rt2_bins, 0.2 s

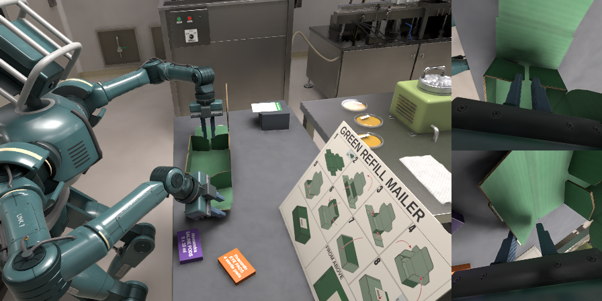R 516 -194 37, 55 34 -77, 4 91 42, 34. L 496 144 68, 1 -18 -98, 100 -5 2, 17. Base. Camera 523 -848 648, 2 84 -55, 100 -6 -5

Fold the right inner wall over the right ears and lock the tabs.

0 129 133 139 153 127 127 254 128 128 128 128 128 128 204 128 128 128
